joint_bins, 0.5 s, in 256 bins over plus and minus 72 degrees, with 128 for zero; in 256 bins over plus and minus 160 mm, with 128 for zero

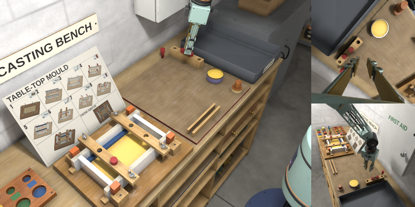R joints 9 32 108 12 35 -55, 784 -80 152, 12 10 -99, -59 80 1, 32. Torso joints 131. Camera 85 977 996, 47 -54 -70, -76 -65 0

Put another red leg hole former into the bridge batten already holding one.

135 134 123 129 128 119 47 128
